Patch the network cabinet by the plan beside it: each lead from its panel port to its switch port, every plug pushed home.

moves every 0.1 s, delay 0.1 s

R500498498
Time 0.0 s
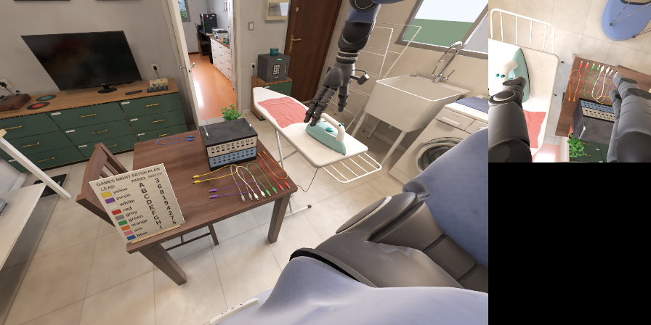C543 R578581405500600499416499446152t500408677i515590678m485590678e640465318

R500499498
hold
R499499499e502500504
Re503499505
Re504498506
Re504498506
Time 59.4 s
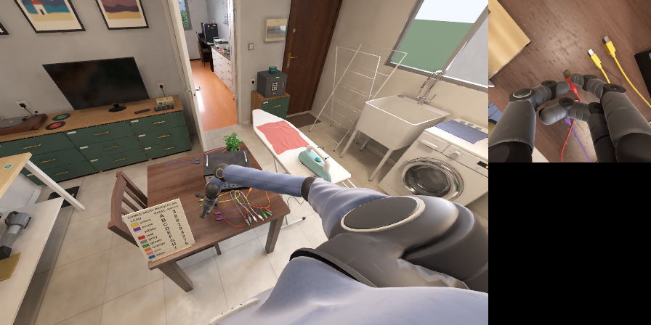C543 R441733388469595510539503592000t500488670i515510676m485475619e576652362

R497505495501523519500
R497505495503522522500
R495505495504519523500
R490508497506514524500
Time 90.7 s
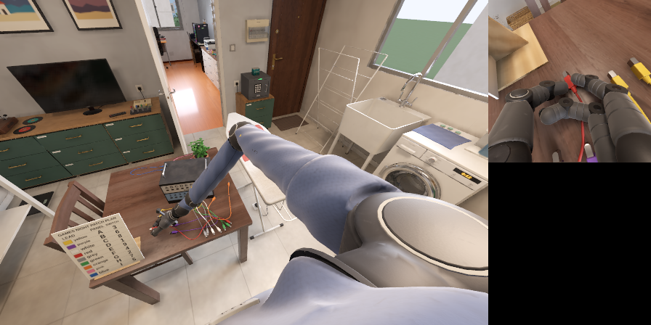C543 R371743366426567491512526596000t500487668i515511674m485475619e499597391

R500496500492500497500
R500495501488500496500
R499494500486500495500
R499494501487500495500e496497499
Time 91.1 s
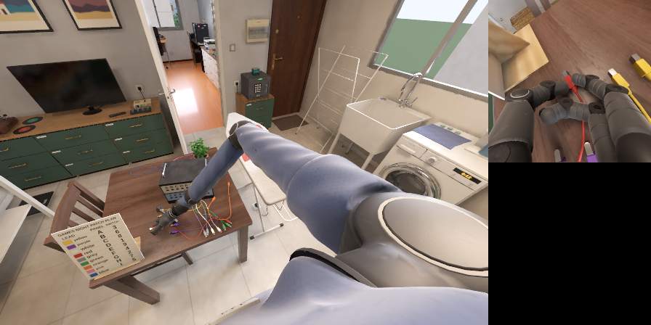C543 R371742366430569482514538591000t500487668i515512675m485475619e499596391

R499495500489500496500e497498499
R499496500491500496500
R500496499491499496500
R499495500491499497500e504509498
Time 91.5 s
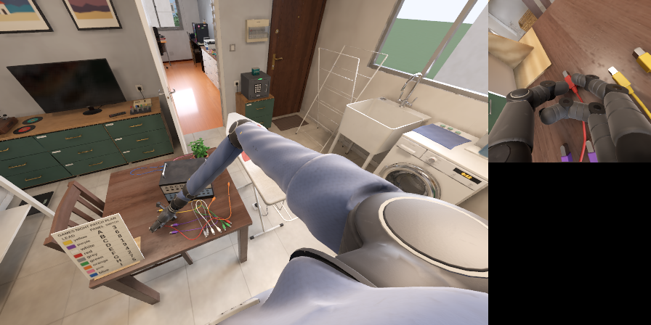C543 R371741366434569471517551584000t500487668i515512675m485475619e499595391

R499496501491500497500e508515498
R500497500491500496500e505514497
R500496500491500496500
R500497499
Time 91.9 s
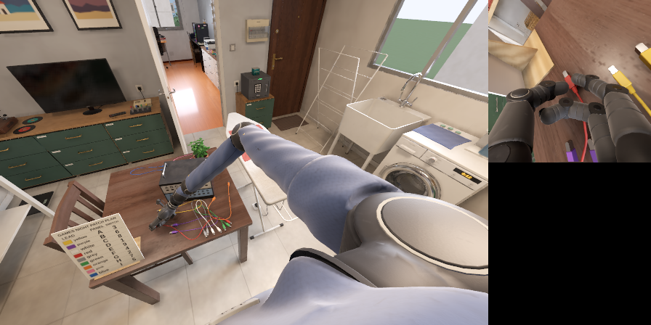C543 R371739367438568462519561577000t500487668i515512675m485475619e501599391

hold
hold
R500499499500500500500t500485503i500510500
R500499499t500488500i500511501
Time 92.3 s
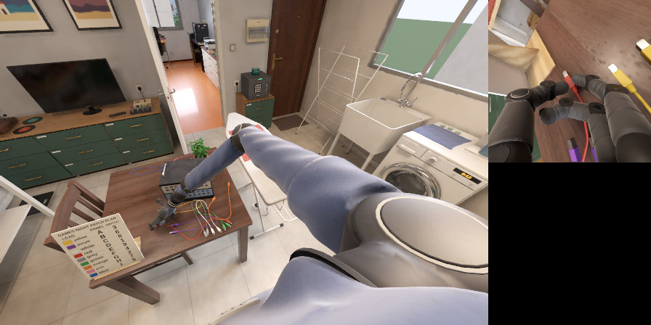C543 R371739367438568460520563575000t500487668i515512675m485475619e501599391

Rt500490499i500513502
Rt500489499i500508503
Rt500494500i500501502
Rt500497501i500497502
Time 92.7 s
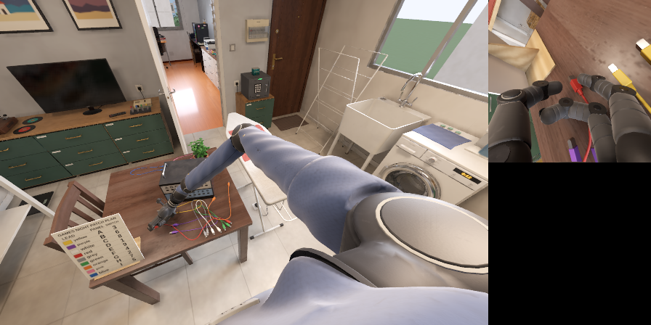C543 R371739367438568460520563575004t500473668i515524677m485475619e501599391

Rt500501501i500493502
Ri500496501
Rt500501501i500499500
hold
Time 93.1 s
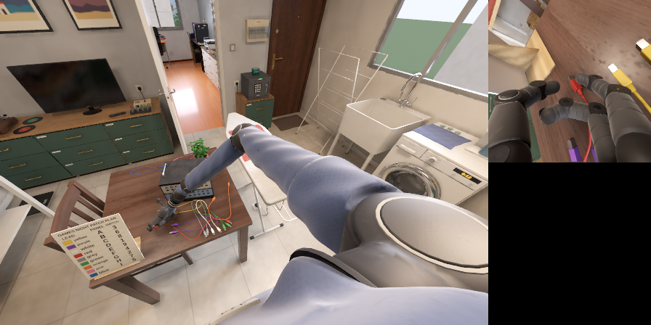C543 R371739367438568460520563575002t500472669i515520678m485475619e501599391

hold
R500493499
R500488499501500501500
R501489499506500502500
R504494498512500504500
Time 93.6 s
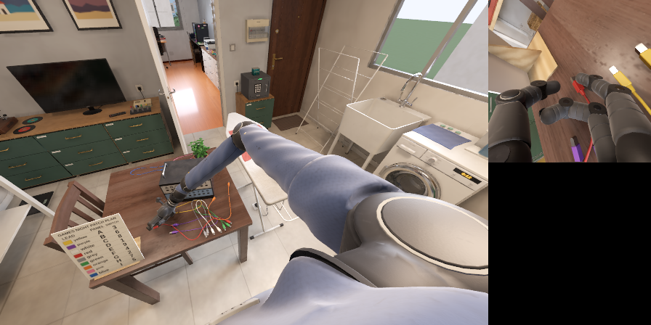C543 R371736367437568462519561577002t500472669i515520678m485475619e502596392

R504496497515500505500
R505497498516500506500
R505497499516500506500
R505498499516500506500
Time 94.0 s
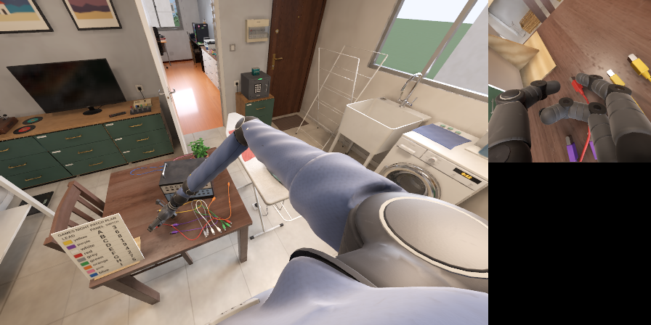C543 R373735367432569477515544589002t500472669i515520678m485475619e505593394

R504498498515500505500
R504498498514500505500
R502498498509500504500
R501499499504500502500
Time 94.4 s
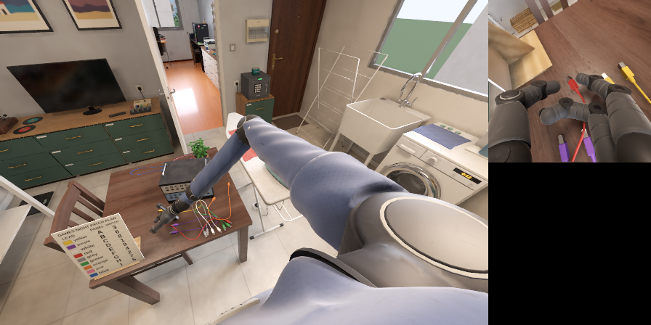C543 R374735367427567490512527595002t500472669i515520678m485475619e506593395

R500499499
hold
hold
Rt500508499i500496500
hold
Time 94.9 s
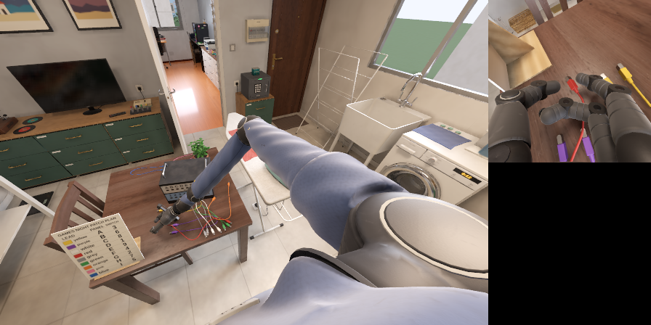C543 R374735367426567491512527596001t500474669i515520678m485475619e507593395

Ri500497500
Rt500502500
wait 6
B500499501
R499499500
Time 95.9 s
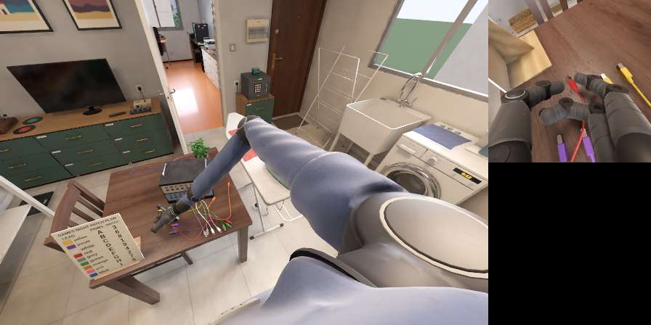C543 R374735367426567491512527596000t500480669i515517678m485475619e507593395

B499498502
R499499500 B498497502
R499498500500501500500 B498496503
R499498502 B498495503
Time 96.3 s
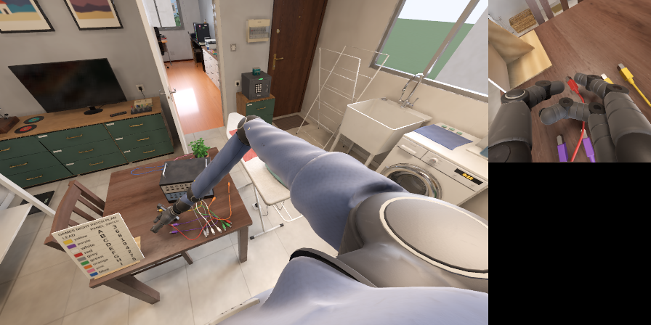C543 R374735368426567491512527596000t500480669i515517678m485475619e507593395

R499499502500501500500 B498495504
R499499502 B498494505
R498499502501501500500 B498493506
R498499503501502500500 B497493506
